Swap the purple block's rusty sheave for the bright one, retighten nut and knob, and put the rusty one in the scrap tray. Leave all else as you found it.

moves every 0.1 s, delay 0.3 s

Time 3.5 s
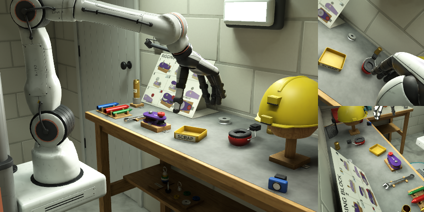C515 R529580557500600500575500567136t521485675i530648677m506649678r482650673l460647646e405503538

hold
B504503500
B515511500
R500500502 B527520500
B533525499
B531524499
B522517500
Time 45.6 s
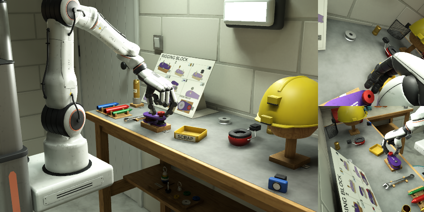C515 R501611641501600502593500464039t521536676i534597678m509596678r486557594l469556585e421503562

R500502500499552502500
R500501499499552502500
R500501499500552502500
R501501499500552502500
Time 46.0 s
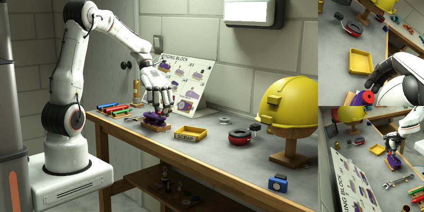C515 R502611641502600501542500409039t521536676i534597678m509596678r486557594l469556585e432508583

R500501499500552502500
R500501499501551501500
R500500498502551501500
R500499498502545502500
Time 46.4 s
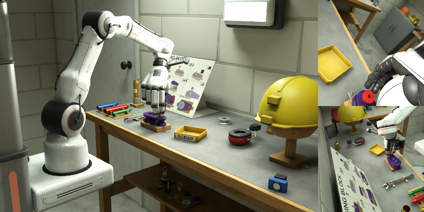C515 R502611641502600500474500403039t521536676i534597678m509596678r486557594l469556585e446517595

R500499499502535502500
R499499500502522501500
hold
hold
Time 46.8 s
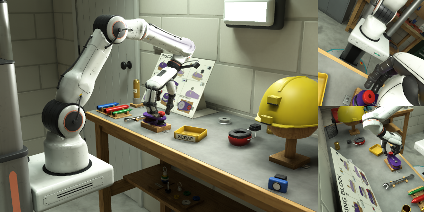C515 R502611640501600498412500452039t521536676i534597678m509596678r486557594l469556585e455520593

R500499499
Rt500504501i500494500m500494500
Rt500510501i500489500m500489500
Rt500511500i500493500m500494500
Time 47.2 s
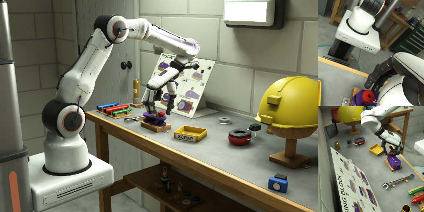C515 R502611641501600500407500464039t521536676i534597678m509596678r486557594l469556585e457520591

Rt500506500
Rt500503499i500497499m500496499
Rt501510497i499493498m500492497r500500497l501500497
Rt501516495i498490497m500489496r500500496l501501496
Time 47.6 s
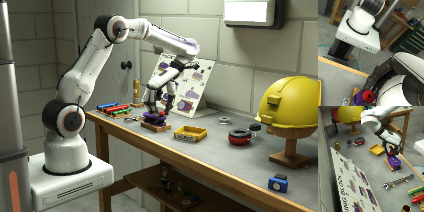C515 R502611641500600500407500464024t521544677i534590679m509590679r486557594l469556585e457520591

Rt501518494i498489497m499489495r500500496
Rr500500496l501501496
Rr500500496
Rt502517495r500500496l501501497
Rr499501496l500501497
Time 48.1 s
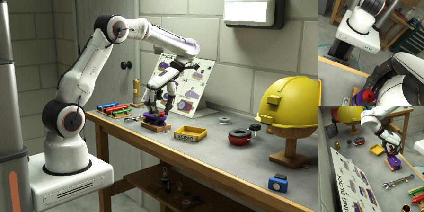C515 R502612641500600500407500464021t521546676i534588678m509588678r486557589l470557581e457520591

hold
R499499499500495500500m500491496r500501496l500501497
R499499499500485500500
R499499500500471500500r500501497l500501497
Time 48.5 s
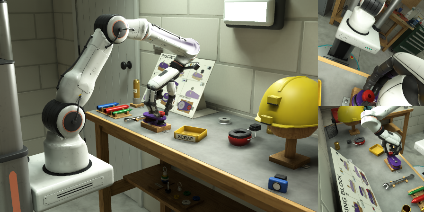C515 R502612641500600500407500464021t521546676i534588678m508588678r486558584l470558576e457520591

R499499500500458499500
R499499500500451499500t500517495r499502499
R499499500499448499500
R500499500499448499500
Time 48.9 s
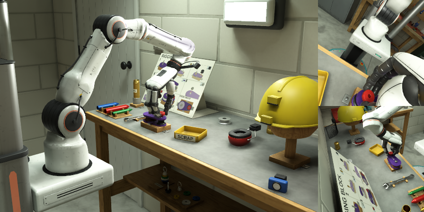C515 R502612641500600501423500437021t522546676i534588678m509587678r486558580l469559573e455520593

R499499499499448499500m500491497r500502499
R499499499499449499500
R499498499500450499500
R499498499500449499500
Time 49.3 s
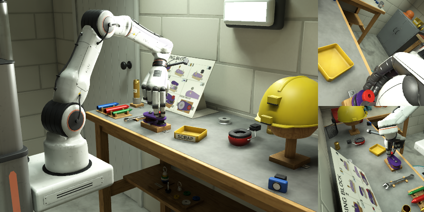C515 R502611641500600501490501401021t522546676i534588678m509587678r486560580l469559572e445516594

R499499499500447499500
R499499499500449499500
R499499499501448500500
R499499498501448500500
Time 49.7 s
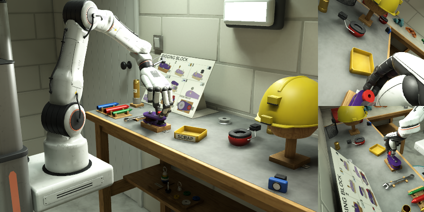C515 R501611641500600500554500416021t522545676i534588678m509587678r486561579l469559572e432508582

R499499498501450499500
R499499498502457499500
R499499498502465500500
R499500499502472500500
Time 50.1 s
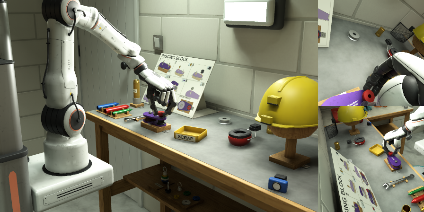C515 R501611641500600499599500487021t522545676i534588678m509587678r486561579l469559572e421503562

R499500499502475500500
R499500499501479500500
R499500499501481500500
R499500499501483501500
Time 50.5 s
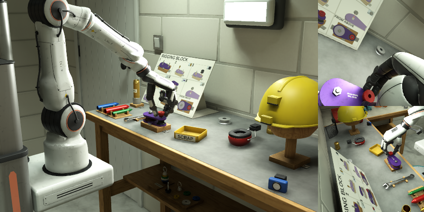C515 R501611640500600499594500534021t522546676i534588678m509587678r486561579l469559572e414503551

R499500499501484501500
R499500499501484501500
R499500499501485501500
R499500499501485501500
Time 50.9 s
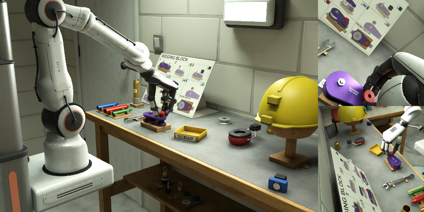C515 R502611640501600499578500563021t521546676i534588678m509588678r486561579l469559572e411503550

R499500499501484501500
R499500499501482501500
R499500499501481502500
R499500499500480502500
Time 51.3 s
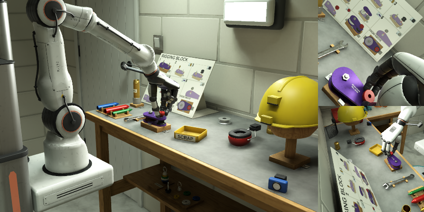C515 R502611640502600499560500580021t521546676i534588678m509588678r486561579l469559572e412503551

R499499499500476501500
R499499499501472501500
R500499499501469502500
R500499499500464502500
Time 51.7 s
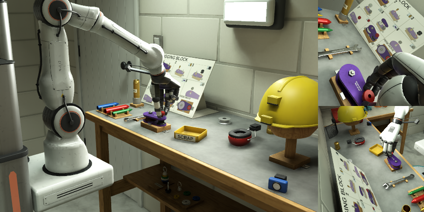C515 R502611640502600499534500594021t521546676i534588678m509588678r486561579l469559572e416503555

R500499500500459502500
R500499500500455502500
R500499500499451501500
R500499500499457501500
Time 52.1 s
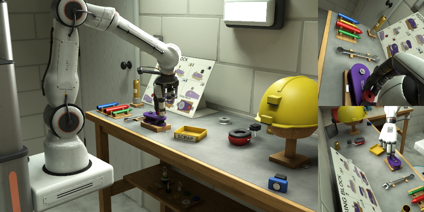C515 R502611640502600500483500599021t521545676i534588678m509588678r486561579l469559572e427503561

R500499500499466502500
R500499499499479502500
hold
hold
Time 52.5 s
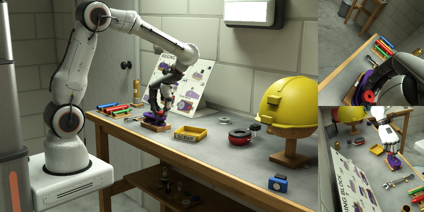C515 R502611640502600501426501567021t521545676i534587678m509587678r486561579l469559572e444508571

Rt501516495i499491497m500492497
Rt500508498i499496499m500496499
Rt500499500i499500500m499500500
Ri500501500m500501500
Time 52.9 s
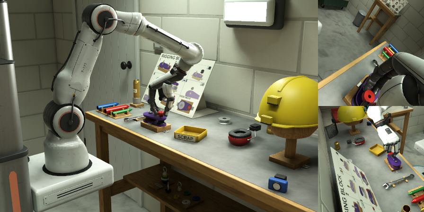C515 R502611640500600500418500557021t521545676i534587678m509587678r486561579l469559572e449511575

Rt500499500i500502500m500502500
Rt500499500i500502500m501502500
Rt500497500i500503500m500503500
Rt500493500i500507500m500508499r500499502l500499502
Rt500494500m500507499r500497509l501497508
Rm500504500r500498506l501498505
Rr500496506l501497505
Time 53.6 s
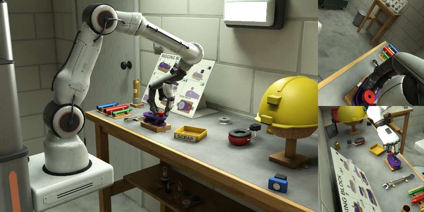C515 R502611640500600500418500557028t521542677i534591678m509591679r486561579l469559572e449511575

R499499500500506500500r500497505l501498504
R499499499500517500500
R499499498500530499500r500500503l501500503
R499499498500542499500r500501502
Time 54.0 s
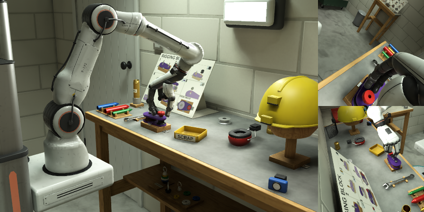C515 R502611640500600500418500557040t521536677i534597678m509597678r486559586l469557578e449511575

R498498498501548499500r500501502l500501502
R498498498501548499500
R498499499501544498500
R498499499501537498500
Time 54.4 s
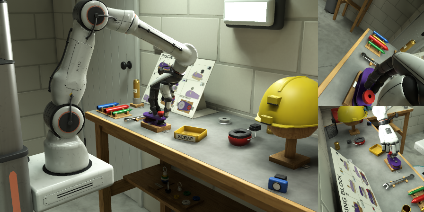C515 R502611640500600498449501586040t521536677i534597678m509597678r486556592l470555583e440507569

R498498499501532498500
R499498499501528498500
R499499500501525498500
R499499500500522498500
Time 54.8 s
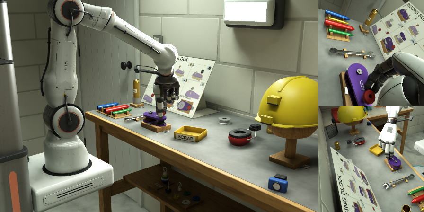C515 R502611640499600499505501600040t521536677i534597678m509597678r486557593l470555584e423503559

R500499499500520499500
R500499500500518499500
R499500500500516499500
R499499500500515499500
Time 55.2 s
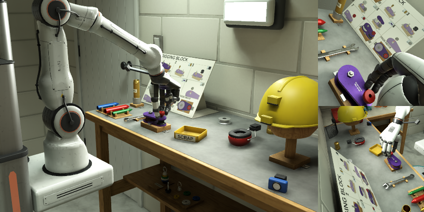C515 R501611640500600500548500588040t521536677i534597678m509597678r486557593l470555584e414503554

R500499500499516499500
R500499500499516499500
R500500500500516499500
R500500500500517500500
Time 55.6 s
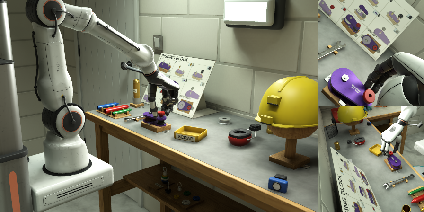C515 R501611640500600501569500572040t521536677i534597678m509597678r486557593l470555584e411503551

R500499500499518500500
R500499500499521499500
R500499500499524499500
R500500500499526500500
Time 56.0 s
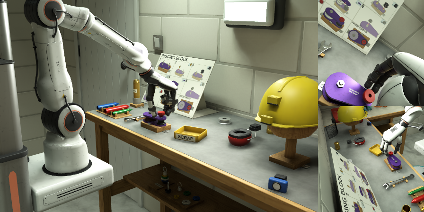C515 R501611640500600501583500556040t521536677i534597678m509597678r486557593l470555584e411503550

R501500500499533500500
R501500501499542500500
R500500501499548500500
R500500501498550500500
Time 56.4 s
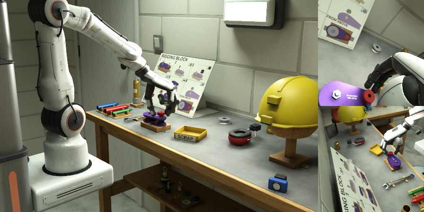C515 R501611640500600501598500521040t521536677i534597678m509597678r486557593l470555584e414503552

R500501501498551501500
R500502501499551502500
R500501500499551502500
R500501499499551502500
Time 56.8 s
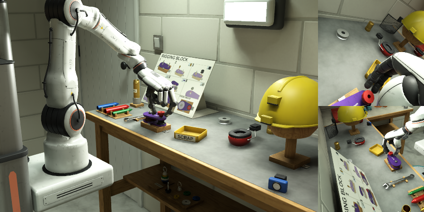C515 R502610641502600502588499453040t521536677i534597678m509597678r486557593l470555584e424504568

R500502499499551502500
R500502500500552502500
R500501500500552502500
R500500499500552502500
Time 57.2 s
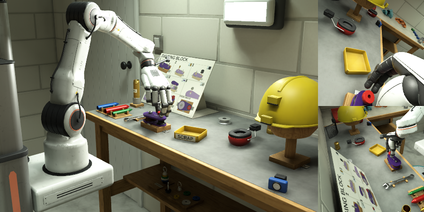C515 R502610641502600501530500405040t521536677i534597678m509597678r486557593l470555584e436510587

R500500498501551502500
R500500498502551501500
R500499498502544501500
R500499499502534502500
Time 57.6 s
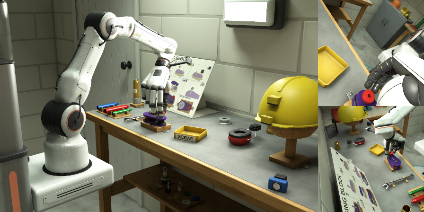C515 R502611641502600499454500411040t521536677i534597678m509597678r486557593l470555584e449518596

R500499499502521501500
R499499499502508501500
hold
Rt500501500i500498500m500499500
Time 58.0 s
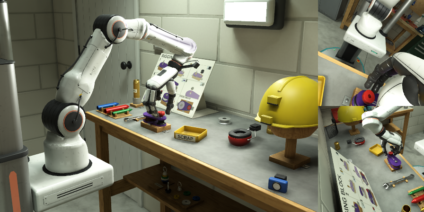C515 R502611640501600499409501458040t521536677i534597678m509597678r486557593l470555584e456520592

Rt500507500i500493500m500493500
Rt500512500i500488500m500488500
Rt500504499i500497499m500498499
Rt501509498i499495498m500496498r500501497l500501497
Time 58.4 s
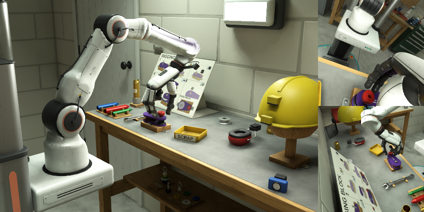C515 R502611640501600500406500465039t521536677i534597678m509597678r486557593l470555584e456519591

Rt502515495i499493497m500494496r500500496l501500496
Rt502517495i499491498m500492497r500500496l501501496
Rr500500496l501501496
Rm499493498r500500496
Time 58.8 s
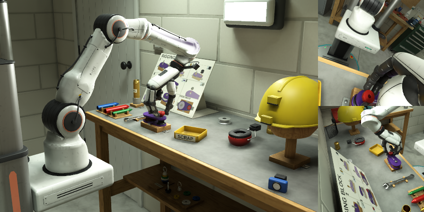C515 R502611640500600500407500464025t521544676i534589678m509590677r486557593l470556583e456519591

Rt501510498i499494499m499495499r500501496l500501497
Rr499501496l500501497
Rr499501496l500501497
R500499500500493500500t501511497i499495498r499501496l500501497
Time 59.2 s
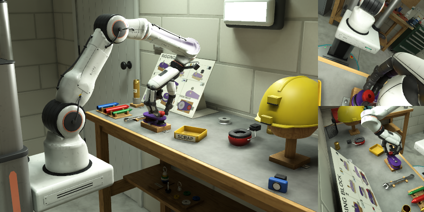C515 R502611641500600500407500464022t521546676i534588678m509589677r486557587l470557578e457520591

R500499500500482500500
R499500500500469499500t501512497i499494498m500495498r500502498l500501498
R499499500500457499500t500513496i499493498
R499499500499449500500t500515495i498492497m500494497r500502499
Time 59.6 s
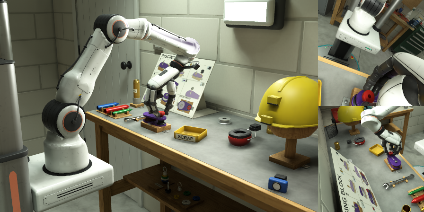C515 R502611641500600500408500461022t521545676i534588678m508588678r486558582l469559574e456520591

R499499500499447500500t500516495m500493497
R499499499499448499500t500517495i498490497m500492497r499502499
R499499499499447499500
R499498499499446499500
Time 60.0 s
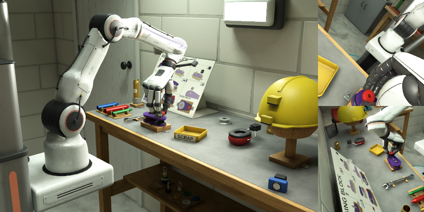C515 R502611641500600501446501416021t522546676i534588678m508588677r486560580l469560572e451519595

R499498499500448499500
R499498498500448499500
R499499498500447499500
R499499498501448499500
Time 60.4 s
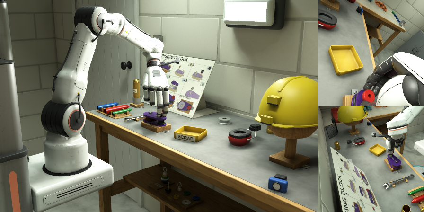C515 R502611641499600500522500402021t522546676i533588678m508588677r485561579l469560572e438512589

R499499498501447499500
R499499498501447499500
R499499498501450499500t499517495i499491498
R499499498502456499500
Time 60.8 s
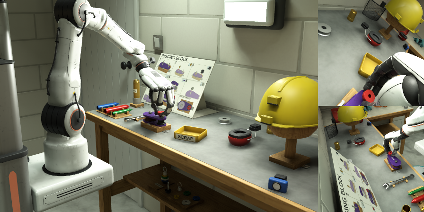C515 R501611641499600499584500446021t522546676i533588678m508587677r485561579l469560572e426504571

R499499498502466500500
R499500498501473500500
R500500499501476500500
R500500499501480500500
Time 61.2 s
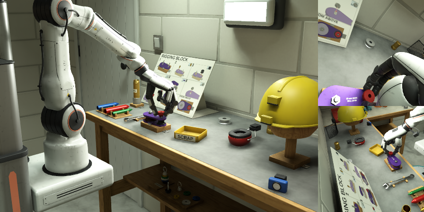C515 R501611641500600499598500518021t522546676i534588678m508588677r485561579l469560572e416503553

R500500498501482500500
R499500498501483500500
R500500499501484500500
R500500499501485501500
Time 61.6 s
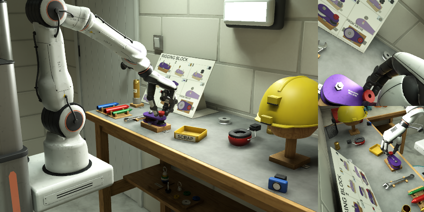C515 R501611640500600499586500552021t521546676i534588678m508588677r485561579l469560572e412503550

R500500499501484501500
R500500499501483501500
R500500499501483501500
R500500499500481501500
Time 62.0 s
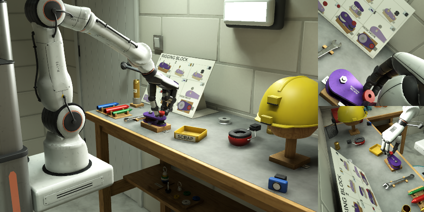C515 R501611640501600499570500571021t521546676i534588678m508588677r485561579l469560572e411503551

R500500499500479500500
R500500499501478500500
R500499499501474501500
R500499499500471501500
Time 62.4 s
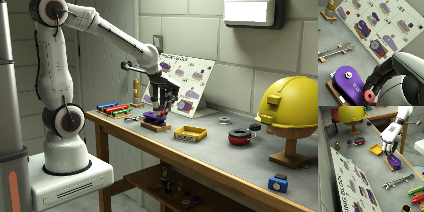C515 R502611640501600500552500585021t521546676i534588678m508588677r485561579l469560572e414503553

R500500500500469501500
R501500500500470501500
R501500499500473501500
R501500499500483501500
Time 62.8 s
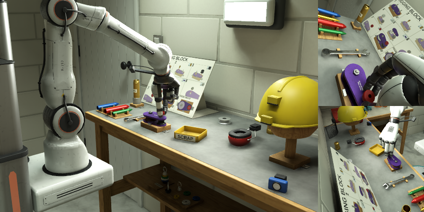C515 R502611640501600500518500598021t520546676i534588678m508588677r485561579l469560572e421503558

R500500499499493501500
hold
Rt501515496i498492498
Rt501510497i499494498m500493497
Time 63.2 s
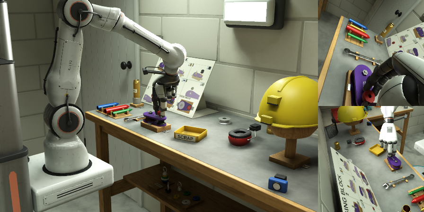C515 R502611640501600501476500597021t520546676i534587678m509588677r485561579l469560572e432504564

R500499499500498500500
R500499499500494500500t501511497
R500499500500489500500i499495499m500494498
R500498500500485500500t501513497
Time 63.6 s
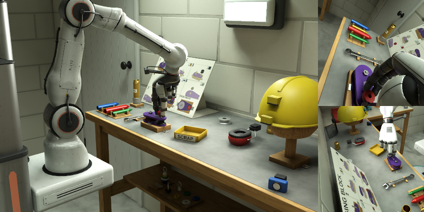C515 R502611640500600500473500596021t520545676i534588678m509588677r485561579l469560572e432504564

R500498499500484500500t501515496i498493498m500493497
R500498499500484500500t501516495i498492497m500491496
R500498499500483501500t501517495
R500497500499483501500
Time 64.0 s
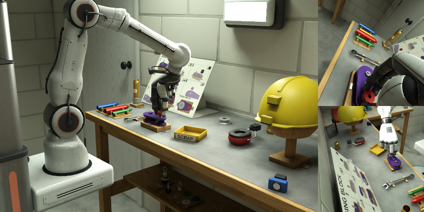C515 R502610640501600500459500591022t520545676i534588678m509588677r485561579l469560572e436505566

R500497500499483500500
R500497500500483500500
R500496500500484501500
R500495500499485501500
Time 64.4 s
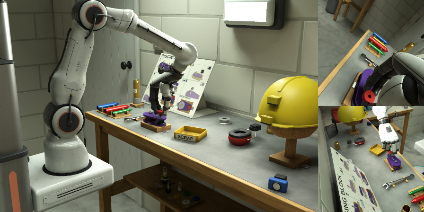C515 R502610640501600500437500578021t520545676i533587678m509588677r485561579l469560572e442507570

R500494500499490500500
R500494499499496500500
R499495499t502515496m500492497
Rt501511498i499495499m500494498
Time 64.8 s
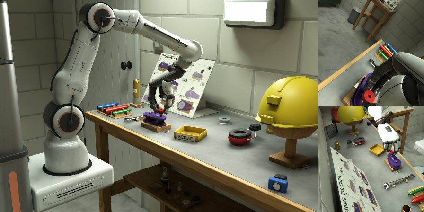C515 R502608640501600501420500560021t520545676i533587678m509588677r485561579l469560572e447510574

Rt501511497
hold
hold
R503497505
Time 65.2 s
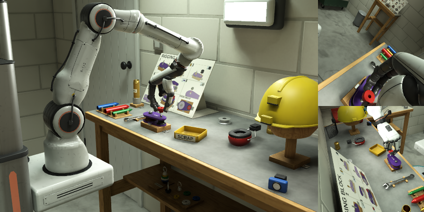C515 R502607640501600500418501557022t521545676i533588678m509588677r485561579l469560572e448510574

R508494513
R515495525
R521498536
R524500543t501513497i499493498m499493497
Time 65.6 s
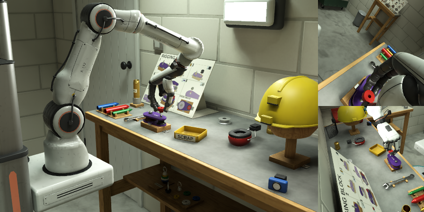C515 R503606641501600500418501557022t521545676i534588678m509588677r485561579l469560572e448510575

R525501544t501515496i499492498m499492497
R521511536t501517495i499491497m500491496
R516526526
R509535515502500499500
